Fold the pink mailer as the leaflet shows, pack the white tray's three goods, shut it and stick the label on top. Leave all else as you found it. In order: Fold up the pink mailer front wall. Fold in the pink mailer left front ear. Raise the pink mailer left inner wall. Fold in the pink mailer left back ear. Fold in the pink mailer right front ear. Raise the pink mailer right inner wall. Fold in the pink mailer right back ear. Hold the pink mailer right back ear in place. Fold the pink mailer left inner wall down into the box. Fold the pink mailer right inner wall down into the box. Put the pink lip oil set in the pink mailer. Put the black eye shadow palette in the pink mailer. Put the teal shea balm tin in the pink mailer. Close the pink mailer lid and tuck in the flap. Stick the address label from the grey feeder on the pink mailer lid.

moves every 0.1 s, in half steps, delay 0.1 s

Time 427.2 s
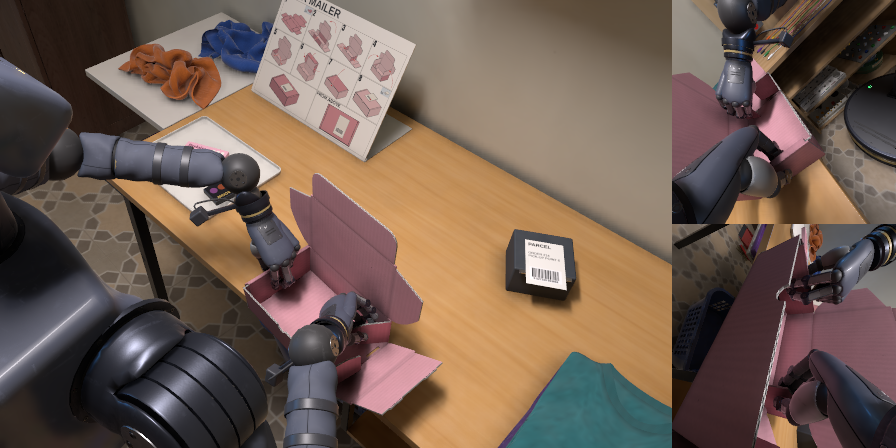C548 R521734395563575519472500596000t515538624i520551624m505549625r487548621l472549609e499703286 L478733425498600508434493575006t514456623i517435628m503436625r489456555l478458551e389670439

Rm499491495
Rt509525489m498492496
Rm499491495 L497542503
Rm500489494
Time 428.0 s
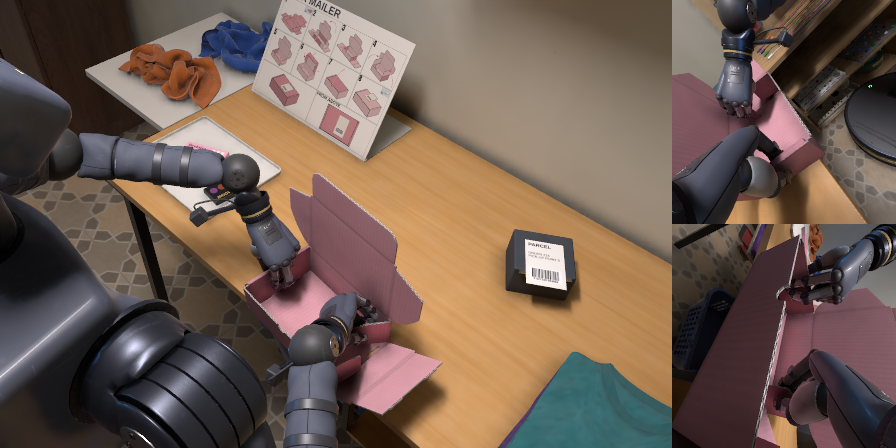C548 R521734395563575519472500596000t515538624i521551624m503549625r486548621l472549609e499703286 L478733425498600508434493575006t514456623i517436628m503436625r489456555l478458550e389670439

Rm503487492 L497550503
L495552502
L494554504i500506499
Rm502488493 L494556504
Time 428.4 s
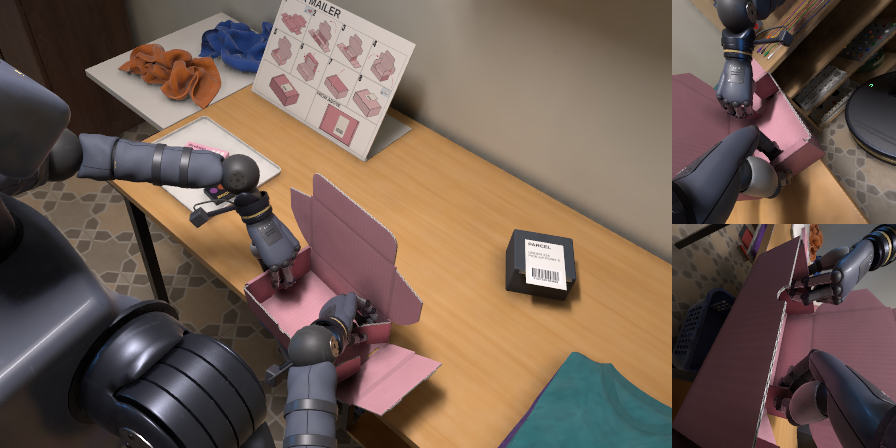C548 R521734395563575519472500596000t515538624i520551624m503549625r486548621l472549609e499703286 L478733425499600509434493575006t514457623i517436628m503436625r489456555l478458550e389670439

hold
Li500506499
hold
hold
L492550503498500510500
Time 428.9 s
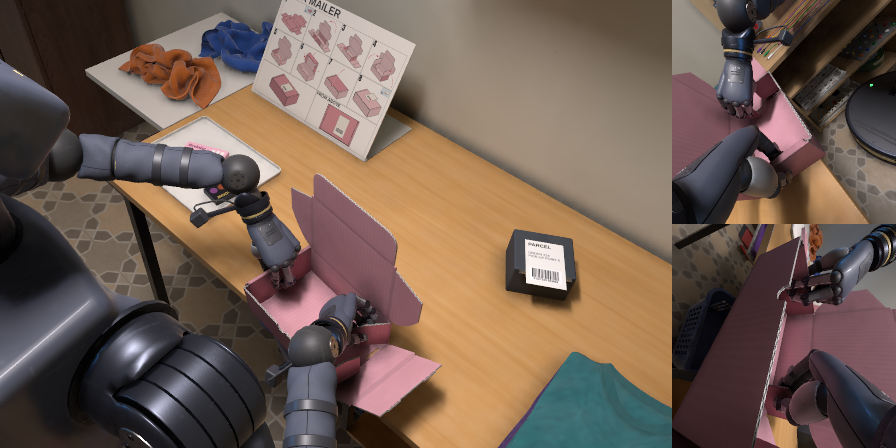C548 R521734395563575519472500596000t515538624i520551624m504549625r487547621l472549609e499703285 L478733425499600509434493575006t514457623i517437628m503436625r489456555l478458550e389670439

L493542501502500510500
L494534499503500508500
L495528498504500506500
L495520496506500507500
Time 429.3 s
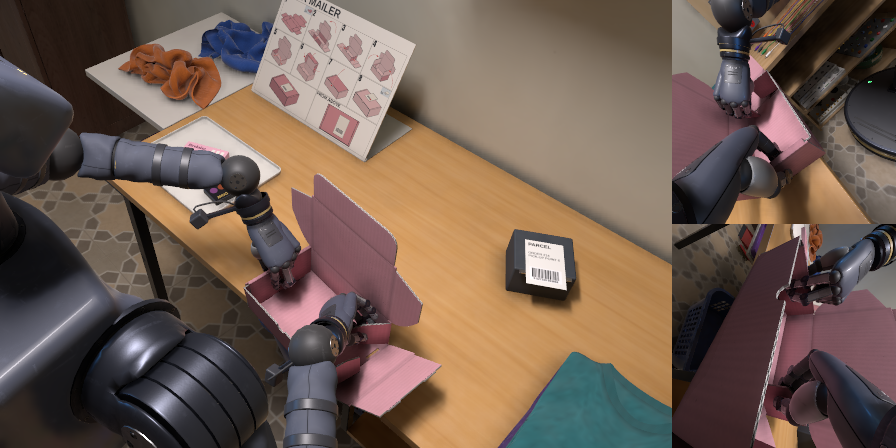C548 R521734395563576519472500596000t515538624i520551624m504548625r487547621l472549609e499703285 L478733425499599512435490575006t514456623i517436628m503436625r489456556l478458551e389670439

L495512496506500505500
L498506495507500503500
L499500493506502501500
L501498494i501508499e502492505
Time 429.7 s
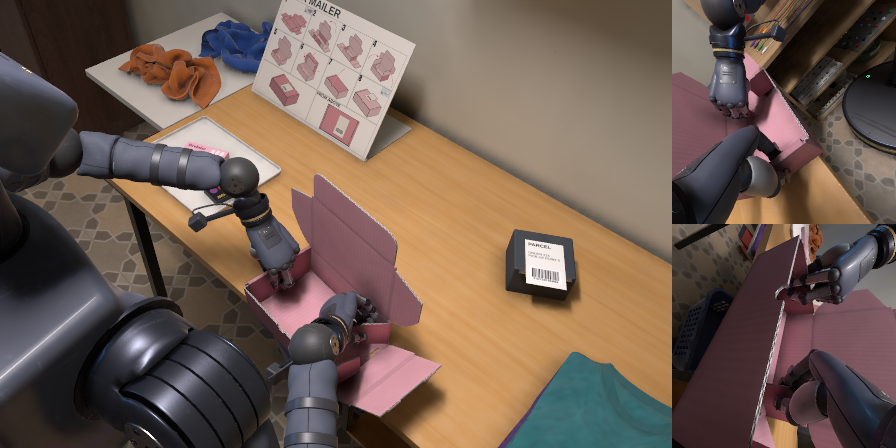C548 R521734396563576518472500596000t515538624i520552624m504548625r487547621l472549609e499703285 L478733425498598517435485574005t513455622i516435629m503435626r489455557l478458551e388669440

L503500497502500501500
hold
hold
Lt499499499i500499500m500501500
Lt498518502m500501500
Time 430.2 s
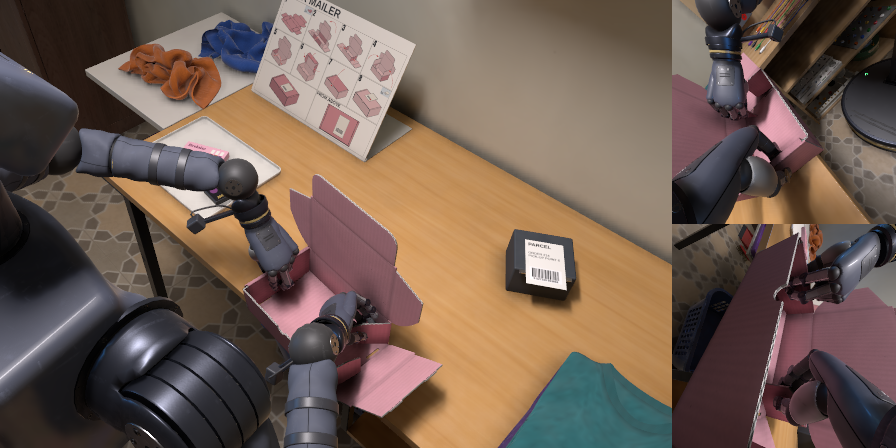C548 R521734396563576518472500596000t515538624i520552624m504548625r487547621l472549609e499704286 L477733424498598518435485575006t514455622i517434629m503434626r489455557l478458551e388668440

Li500501500m500501500
Lt499517501i500499500
L499502502t499507501i500499500m500500499
Lt500499500i500501500m500500499
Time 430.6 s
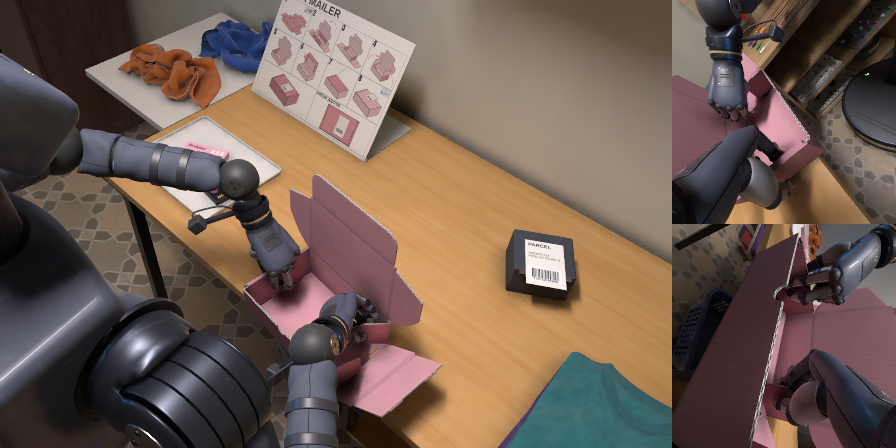C548 R521734396563576518472500596000t515538624i520552624m504548625r487547621l472549609e499704286 L478733424498598518435485575023t512472624i517434629m503434626r489455557l478458551e388668440

Lt500495500i499500500
Li499500500
Lt500497500i500501500m500501501
hold
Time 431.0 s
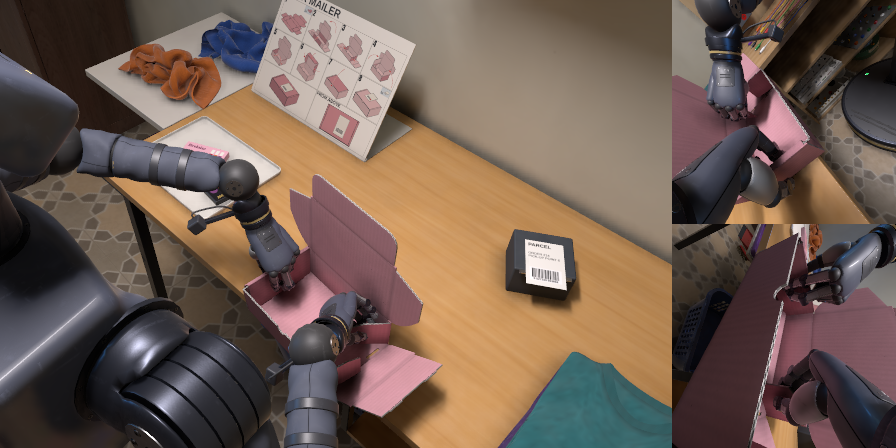C548 R521734396563576518472500596000t515538624i520552624m504548625r487547621l472549609e499704286 L478733424498598519435484575020t512468624i516433629m503434626r489455557l478458551e388668440

Lm500501500
hold
Li505493501m501505499
Li504496501m501513496
Li504497500
Li501500500
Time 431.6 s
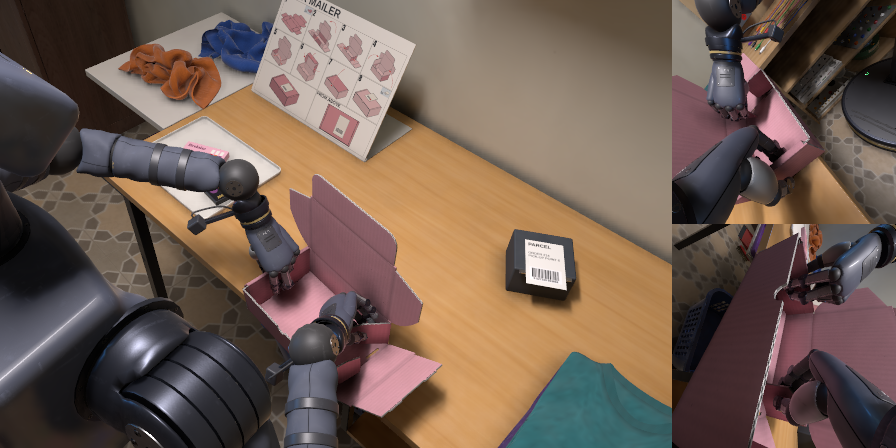C548 R521734396563576519472500596000t515538624i520552624m504548625r487547621l472549609e499704286 L478733424498598519435485575020t512468624i521429629m504438626r489455557l478458551e388668440

hold
hold
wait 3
Rt507524490i499486494m501489494
hold
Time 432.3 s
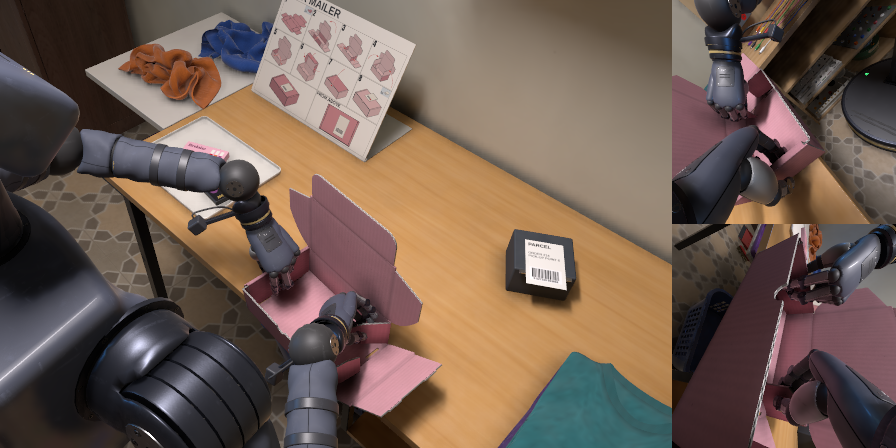C548 R521734396562576519472500596000t515538624i520552624m504548625r487547621l472549609e499704286 L478733424498598519435485575019t512468624i521429629m504439626r489455557l478458551e389668440

hold
Rm499492495 L498500504495500496500
L498498505491500491500
L497498507487500490500
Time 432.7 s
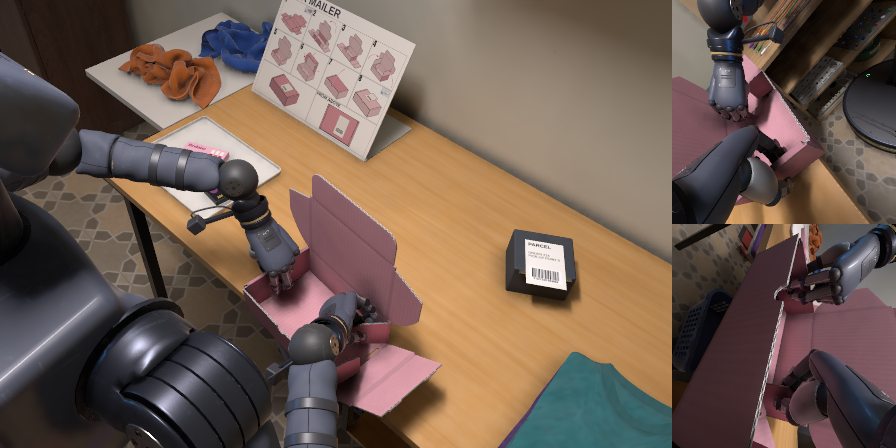C548 R520735396562576519472500596000t515538624i518551625m505549625r487547621l472549609e499704286 L478733424500599516435488575019t512468624i521429629m504439625r489455557l478458551e388669440

Rm501489493r501500500 L498498505487500490500
L498498505487500490500
L498498505487498490500
Rm499492495 L498498505487498490500
